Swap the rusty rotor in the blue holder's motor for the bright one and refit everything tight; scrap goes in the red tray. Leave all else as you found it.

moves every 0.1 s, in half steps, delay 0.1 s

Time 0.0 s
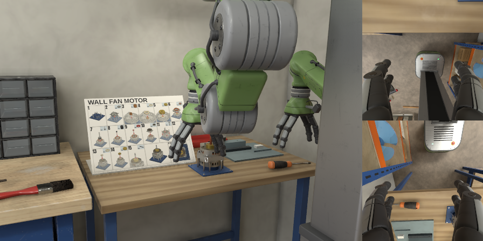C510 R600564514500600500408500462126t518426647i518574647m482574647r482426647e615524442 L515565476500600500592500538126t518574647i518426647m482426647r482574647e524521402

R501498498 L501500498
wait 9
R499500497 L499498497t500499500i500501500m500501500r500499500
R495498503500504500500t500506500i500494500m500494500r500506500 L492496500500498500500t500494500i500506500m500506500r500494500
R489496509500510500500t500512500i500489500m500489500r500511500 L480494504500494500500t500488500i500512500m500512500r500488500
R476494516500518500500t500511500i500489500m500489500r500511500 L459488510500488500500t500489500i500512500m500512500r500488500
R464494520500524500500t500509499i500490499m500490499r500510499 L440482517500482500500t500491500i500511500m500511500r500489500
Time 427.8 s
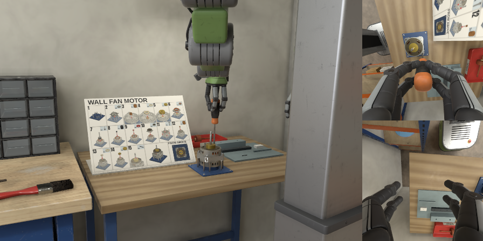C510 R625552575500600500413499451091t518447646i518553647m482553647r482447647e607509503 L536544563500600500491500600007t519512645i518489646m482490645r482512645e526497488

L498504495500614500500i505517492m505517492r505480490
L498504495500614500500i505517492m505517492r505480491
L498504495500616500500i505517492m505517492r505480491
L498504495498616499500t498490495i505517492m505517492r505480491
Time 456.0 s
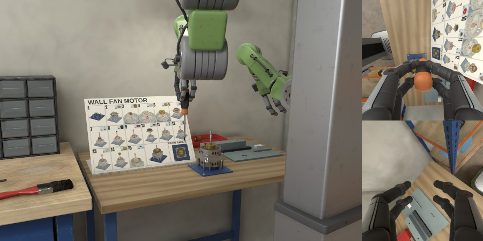C510 R599542567559577524475546415046t518469647i518531646m482531647r482469646e592525486 L504533551500600501460499592007t519512645i518489645m482490645r482512645e510499478

R469490500507470477500 L456502480500464500500i505517492m505517492r505480490
R468490497509470478500 L462516483500468500500i505517492m505517492r505480490
R467492494512470477500 L472530485500476500500i505517492m505517492r505480490
R464494495512470477500 L484532492500486500500i505517492m505517492r505480490
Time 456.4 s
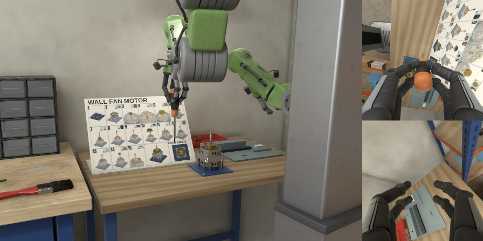C510 R592540567564564542502553415046t518469647i518531646m482531647r482469646e592529480 L495536547500600500439500579007t519512645i518489645m482490645r482512645e506502476

R462496496509470478500 L496526495i505517492m505517492r505480490
R459496497509470478500 L499514497i505517492m505517492r505480490
R458498499511468479500 Li505517492m505517492r505480490
R454500497512468481500 Li505517492m505517492r505480490
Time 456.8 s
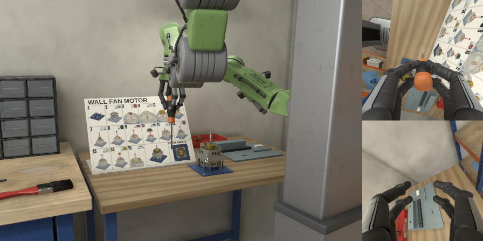C510 R583539568562549561530556423046t518469647i518531646m482531647r482469646e595532475 L494541547500600500435500576007t519512645i518489645m482490645r482512645e506506476

R452500493512468481500 Li505517492m505517492r505480490
R451504491513468480500 Li505517492m505517492r505480490
R449504490513468480500 Li505517492m505517492r505480490
R446506488513470480500 Li505517492m505517492r505480490
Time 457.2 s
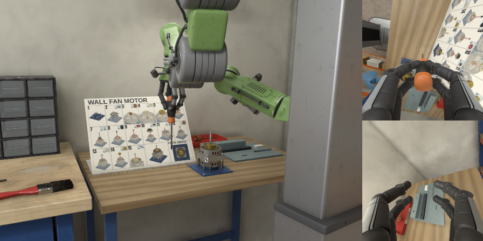C510 R572539567552535578555556438046t518469647i518531646m482531647r482469646e600533470 L494541547500600500436500576007t519512645i518489645m482490645r482512645e506506476

R444508487512470481500 Li505517492m505517492r505480490
R444510482512468481500 Li505517492m505517492r505480490
R443512480512468481500e522478489 Li505517492m505517492r505480491e503464486
R442514477514468480500 L502498496i505517492m505517492r505480491
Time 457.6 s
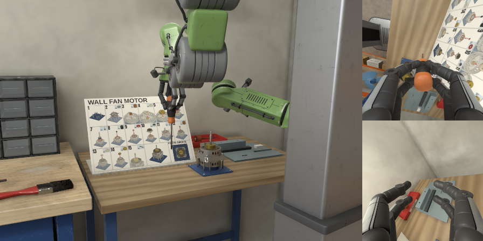C510 R559541565536521591575551458046t518469647i518531647m482531647r482469646e603532468 L494541547500600500436500577007t519512645i518489645m482490645r482512645e506506476

R442514473514468480500 Li505517492m505517492r505480490
R439516469514468482500 Li505517492m505517492r505480490
R438518468514468482500 Li505517492m505517492r505480490
R438520464514468482500 Li505517492m505517492r505480490
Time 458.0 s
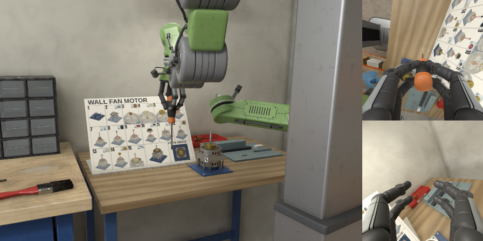C510 R546544559516508598589542482046t518469647i518531646m482531647r482469646e607532468 L494541547500600500436500577007t519512645i518489645m482490645r482512645e506506476

R438522459515468483500 Li505517492m505517492r505480490
R440524456515468483500 Li505517492m505517492r505480490
R440526451515468483500 Li505517492m505517492r505480490
R441528448515468483500 Li505517492m505517492r505480490
